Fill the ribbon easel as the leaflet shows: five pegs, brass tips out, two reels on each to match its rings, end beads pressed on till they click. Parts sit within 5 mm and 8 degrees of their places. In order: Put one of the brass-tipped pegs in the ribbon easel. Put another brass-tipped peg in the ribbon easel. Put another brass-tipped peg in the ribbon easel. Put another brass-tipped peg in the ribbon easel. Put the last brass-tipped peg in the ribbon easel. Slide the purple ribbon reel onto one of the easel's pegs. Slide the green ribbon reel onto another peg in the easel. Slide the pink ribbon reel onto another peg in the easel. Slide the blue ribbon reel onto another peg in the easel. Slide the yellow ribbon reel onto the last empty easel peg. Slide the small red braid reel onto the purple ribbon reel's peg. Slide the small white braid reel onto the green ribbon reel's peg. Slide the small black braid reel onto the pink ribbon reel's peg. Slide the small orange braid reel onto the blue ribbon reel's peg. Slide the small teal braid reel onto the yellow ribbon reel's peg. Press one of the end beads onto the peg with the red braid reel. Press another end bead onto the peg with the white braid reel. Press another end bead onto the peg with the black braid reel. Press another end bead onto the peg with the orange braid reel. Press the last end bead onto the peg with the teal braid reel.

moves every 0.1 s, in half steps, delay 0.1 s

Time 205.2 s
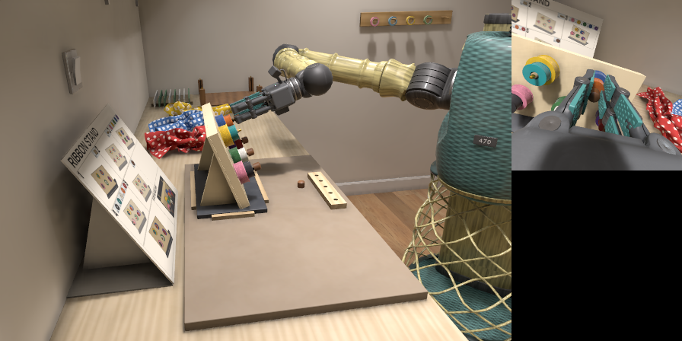C522 R486565523407534485484500599019e529546651

R482508497500502500500
R485506498
hold
R491504501500500500500
R496504500
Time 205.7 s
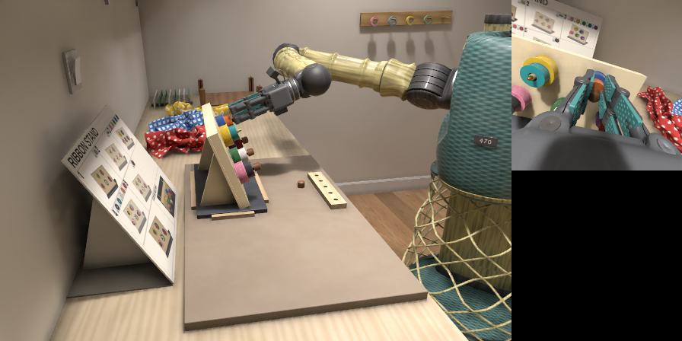C522 R485565523407534486485500599019e529546650

hold
hold
hold
R500500500
hold
hold
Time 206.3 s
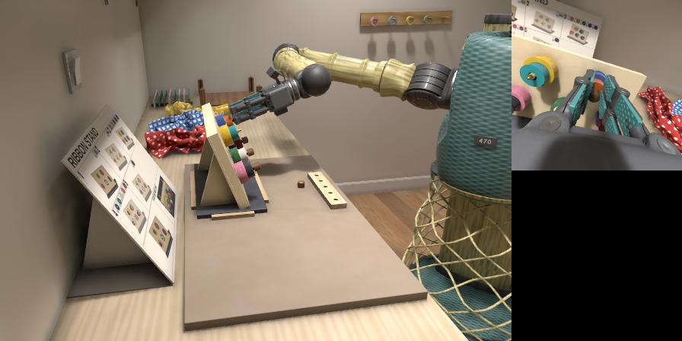C522 R485565523407534486485500599019e529546651

hold
R502500499
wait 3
R500498500500500500515
hold
hold
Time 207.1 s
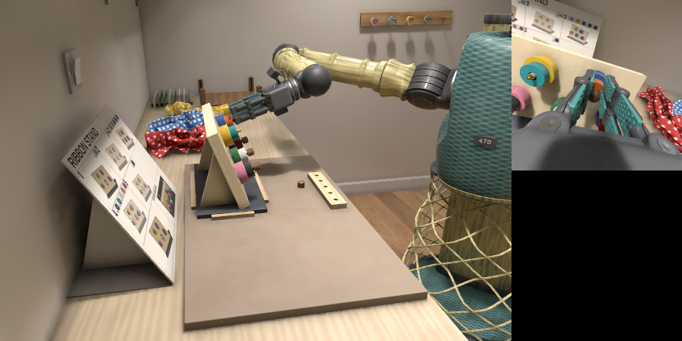C522 R485565523407534486485500599030e529546651

hold
R504498500
R517494501
R532492502501500495500
R547498498502500485500
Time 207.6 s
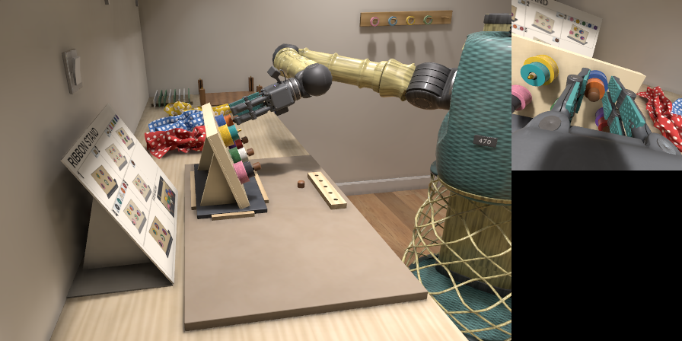C522 R487565523407534486485500599034e529546651

R556506492505500474500
R556514485506500466500
R554522482506500464500
R548528479505500462500
R543528479505502462500
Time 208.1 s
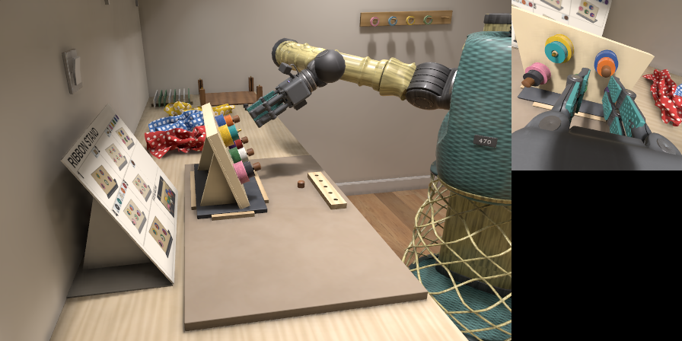C522 R500568521418555487484500599034e528540646

R542530480506502464500
R541530478506500464500
R539532479505500462500
R537532480505500462500
R534534480505500462500
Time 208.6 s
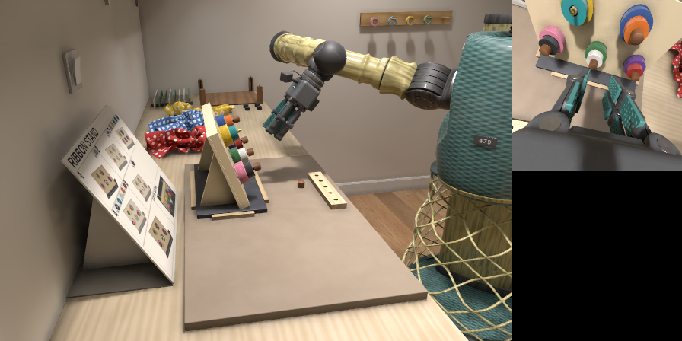C522 R513577515444582492485500599034e525533637

R534534480506500464500e489500474
R534538480506500464500
R534540480504500463500
R533542478504500463500
R534546480505500465500
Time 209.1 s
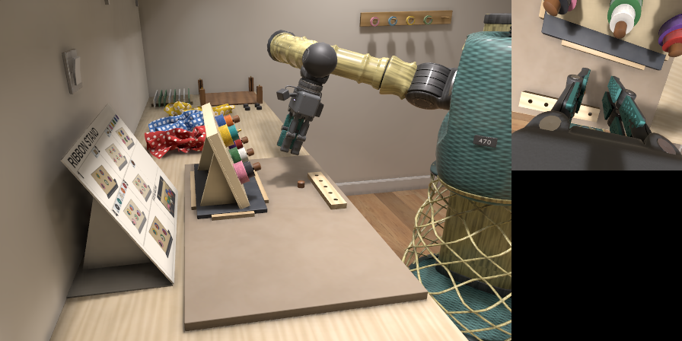C522 R522587510474597496485500599034e523533630

R528546481505500469500
R522544487504500472500
R515534491502500480500
R507524496502500487500
R503510498
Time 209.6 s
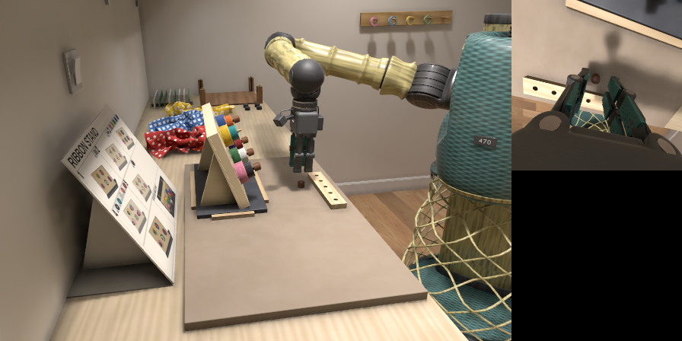C522 R528597506497600500485500599034e521534625

R502502499499500498500
hold
hold
R500516500
R498534501e496516498
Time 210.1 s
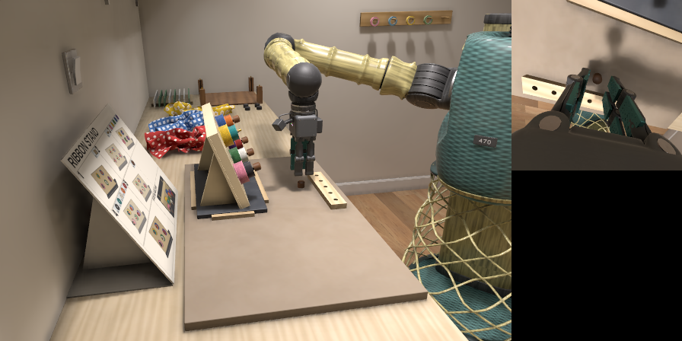C522 R528599506500600500485500599034e521535625

R499540503e496520500
R501538502
R502528499
R502518499
R502508499
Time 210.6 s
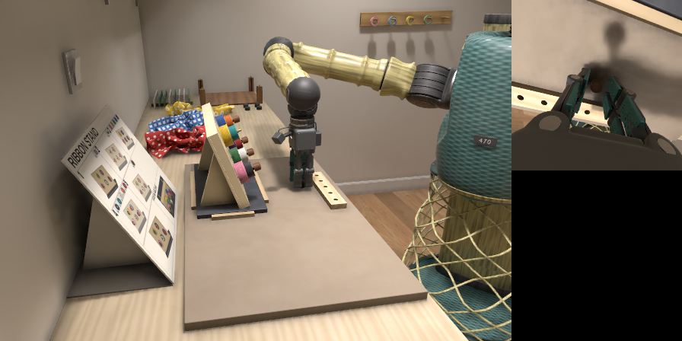C522 R528608506500600500485500599034e520538625

R502504499500498500500
R502500499
hold
R501498502500500500466
hold
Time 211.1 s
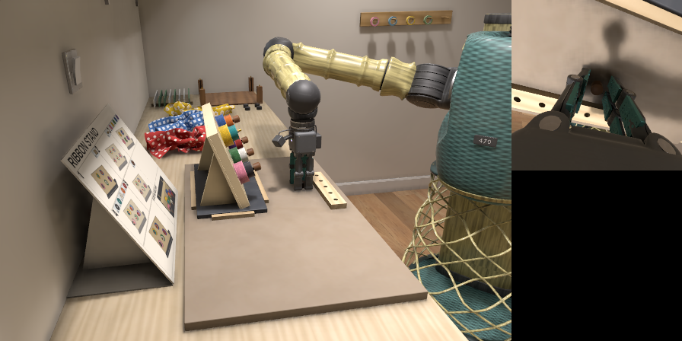C522 R528609506500600500484500599034e520538625

R502500499
hold
R502496499
R500486500499500503500
R499474498498500508500
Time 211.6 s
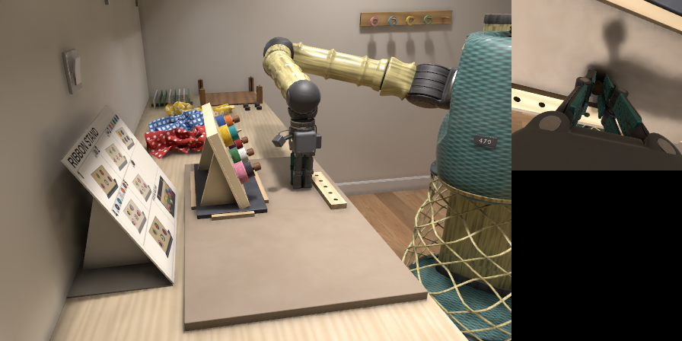C522 R528609506500600500484500599015e520538625

R495460496499500517500
R490448494496500525500
R484444493495500531500e505482501
R482446492494500534500e504484500
R479448492495502535500e504480495
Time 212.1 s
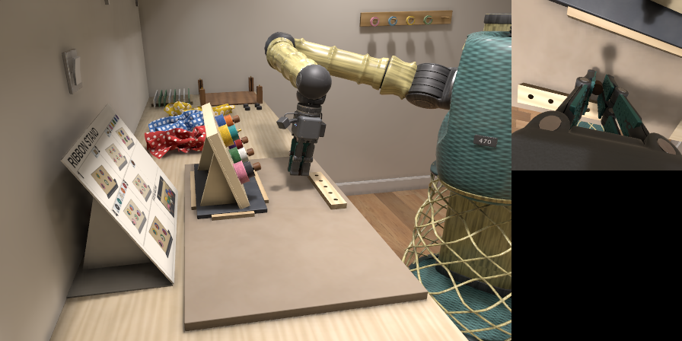C522 R525597505480598496484500599015e521533625

R479450492495500535500
R476452491495500535500
R476456491495500538500
R476458491495500538500
R476458491495500535500
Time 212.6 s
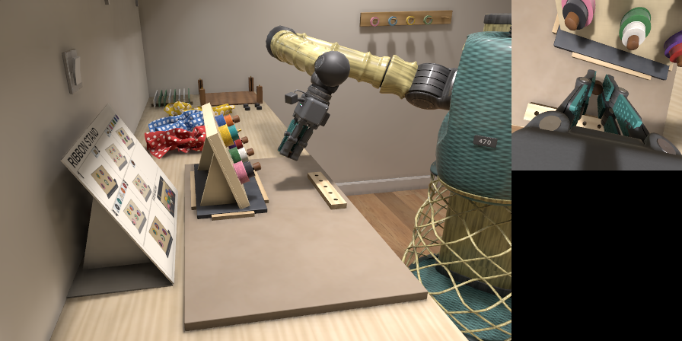C522 R518584503449585492485500599015e523527624

R475458489495500535500
R473460490494500536500
R471462490494500536500e499494491
R469460491495500535500e498496489
R465460488496500537500e497496488
